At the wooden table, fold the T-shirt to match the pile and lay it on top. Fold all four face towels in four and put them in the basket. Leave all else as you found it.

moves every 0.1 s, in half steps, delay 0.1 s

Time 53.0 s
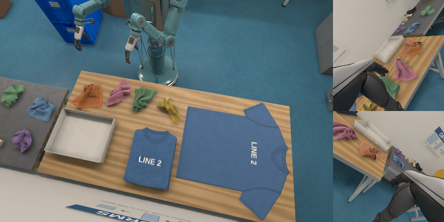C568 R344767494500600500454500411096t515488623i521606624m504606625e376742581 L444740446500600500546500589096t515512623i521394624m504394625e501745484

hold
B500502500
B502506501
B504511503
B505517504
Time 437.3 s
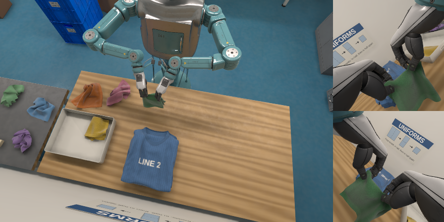C568 R469738373513597478502477403000t520543623i521560626m504555624e396700440 L489738369481597483537523590003t513459622i522442625m504440625e581688398

R496494489494482499500 L501494506494482499500t507465480i497527487
R496496491494486499500 L501496504494486499500
R497498495496492501500 L500498502496490501500
R497498496498496500500 L500500502i497527486m500514493
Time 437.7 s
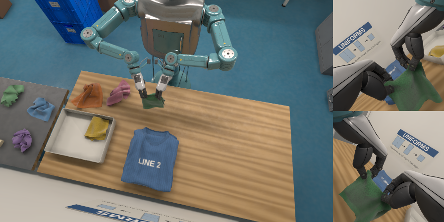C568 R469736371516596475516473405000t520543623i521560626m504554624e393700443 L489736370483595476524528593002t513459622i522442626m505440625e577688397

Lt507464479
hold
hold
hold
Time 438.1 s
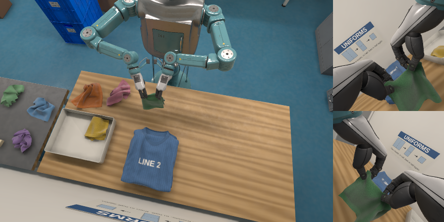C568 R469736371517595475517472406000t520544623i521560626m504554624e393700443 L489736370483595475522529593002t513459623i522442626m505440625e576689397

hold
hold
hold
hold
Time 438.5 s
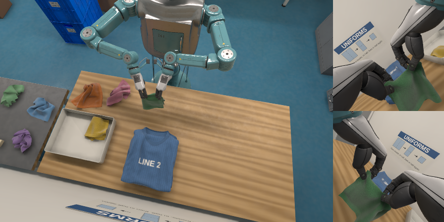C568 R469736371517595475517472406000t520544623i521560626m504554624e393700443 L489736370483595475522529593002t513459623i522442626m505440625e576689397

hold
hold
hold
hold
hold
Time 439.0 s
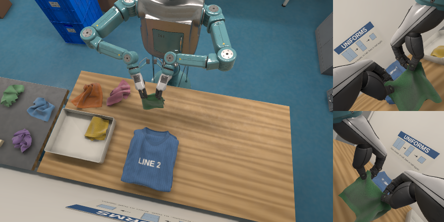C568 R469736371517595475517472406000t520544623i521560626m504554624e393700443 L489736370483595475522529593002t513459623i522442626m505440625e576689397

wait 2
B501498499
B505492498
B510483496
B514474493
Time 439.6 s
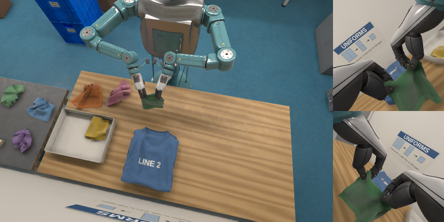C568 R467736371516595475517472406000t520544623i521560626m504554624e391700443 L488736370483595475522529593002t513459623i522442626m505440625e574689396

B518467491
B522460490
B525454488
R495502497 B528449486
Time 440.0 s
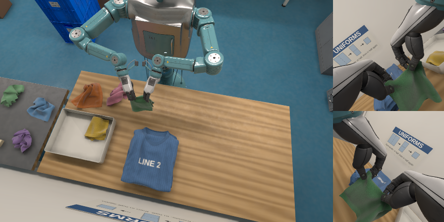C568 R449736367516595474515472405000t520544623i521560626m504554624e375700441 L470736366482595475525529593002t513459623i522442626m505440625e557689390

B530446485
B532443485
B532441485
B532440485
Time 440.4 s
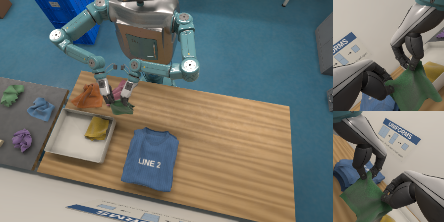C568 R417736362515595474511472405000t520544623i521560626m504554624e346700439 L438736359481595476529529591002t513459623i522442626m505440625e526689380

B532441484
B531443485
B530447486
B527451487
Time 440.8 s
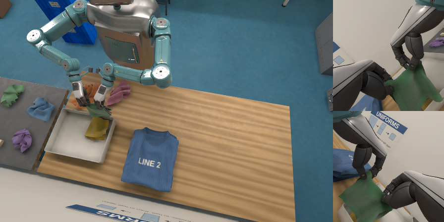C568 R382736357514595473506472404000t520543623i521560626m504554624e315700439 L403736354480595477533529590002t513459623i522442626m505440625e492689371

B524456488
B521462490
B517469492
B513477494
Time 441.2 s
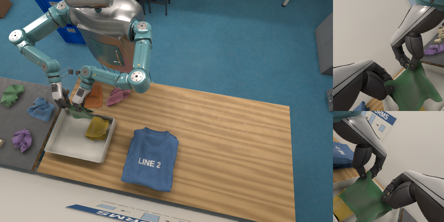C568 R355736355513595472502472404000t520543623i521560626m504554624e292700439 L376736351479595478536529589003t513459623i522442626m505440625e466689365

B508486496
B504494498
hold
hold
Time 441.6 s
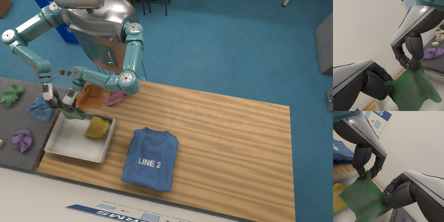C568 R345736355512595472501472404000t520543623i521560626m504555624e283700439 L366736351479595478537529588003t513459623i522442626m505440625e456689363

hold
hold
R500500500 L500500500
hold
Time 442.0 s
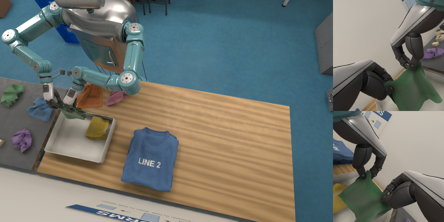C568 R346736355512595472501472404000t520543623i521560626m504555624e284700439 L367736351479595478537529588003t513459623i522442626m505440625e456689363

R500500500
R500510500e502538502 L498510500e504554499
R500526498e508590500 L498526500e504624501
R500544498e514624499 L502544498e500666508
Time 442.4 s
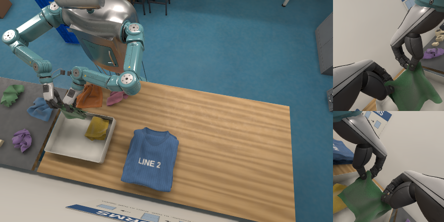C568 R346737355512595472501472404000t520543623i521560626m504555624e284702439 L366736351479595478538529588003t513459623i522442626m505440625e456692363

R500548498e518626498 L501548496500500500500e491670518
R500544500500500500500e522616498 L500544500e483658526
R500532502e524600495 L500532502e476638531
Re526576497 Le473608538
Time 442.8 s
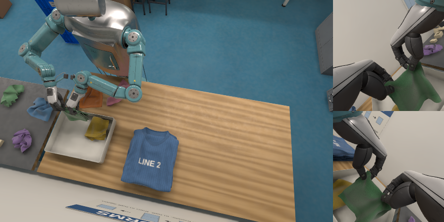C568 R346746354512595473501472404000t520543623i521560626m504554624e287728439 L366746350479595479538528588003t513459623i522442626m505440625e455727366

L502502500e482560530
R500498502
hold
hold
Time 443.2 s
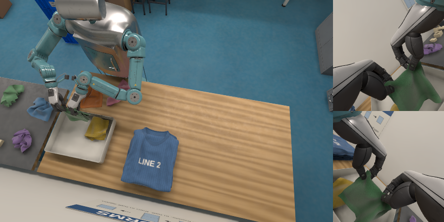C568 R346748355512595473501472404000t520543623i521560626m504554624e291737438 L367748351479595478538528588003t513459623i522442626m505440625e451741371

hold
hold
hold
hold
